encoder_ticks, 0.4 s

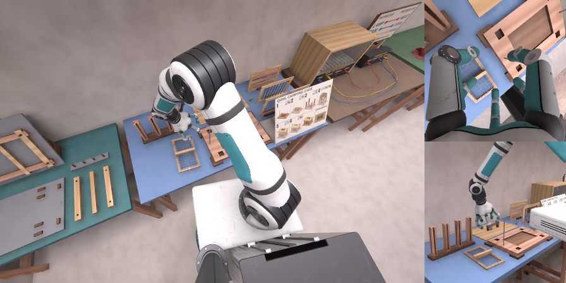R joints -34 38 106 -35 47 -135, 526 189 194, 15 -40 -90, -96 -27 -4, 86, tips 0 -57 147, 46 -15 147, 28 39 147, -28 39 147, -46 -15 147. Torso joints 826. Base. Camera 6 174 937, 49 -10 -87, -19 -98 0
1660,2483,3257,1653,2588,514,86,0,-57,147,46,-15,147,28,39,147,-28,39,147,-46,-15,147,826,0,0,2048

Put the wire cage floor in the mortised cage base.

1693,2532,3259,1865,2442,388,61,0,-41,147,34,-11,147,21,29,147,-21,29,147,-34,-11,147,826,0,0,2048
